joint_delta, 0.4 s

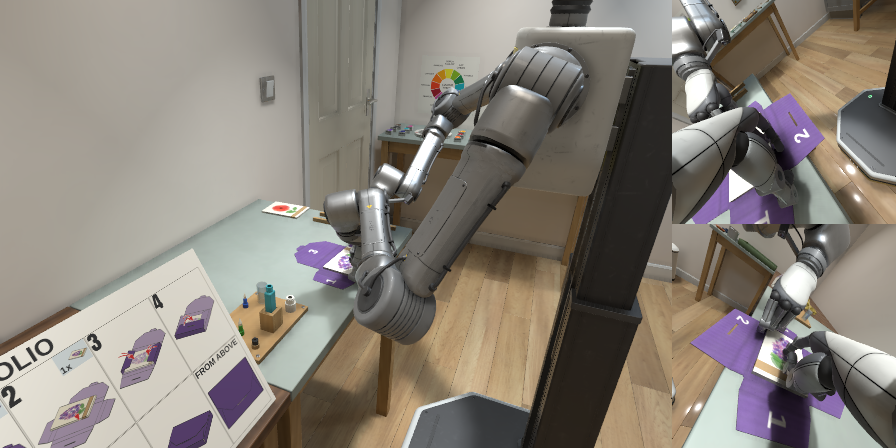R joints 49 52 -99 109 18 -10 33, 468 -77 805, 4 18 -98, 24 95 18, 0, tips 27 86 102, 31 119 131, 5 43 70, -11 41 63. L joints 19 31 -52 119 49 -77 -29, 411 60 808, 0 14 -99, 7 99 14, 19, tips 16 -26 122, 17 -75 123, 7 -47 80, -11 -43 72. Torso joints 824. Base. Camera 61 962 1398, 39 -82 -41, -90 -43 1

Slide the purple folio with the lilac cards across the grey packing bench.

R509505498511504493503500t500499501i500500500m500500499r500500500 L500499499498498500500502t500500500i499496501m500500501r500500500 B500500500
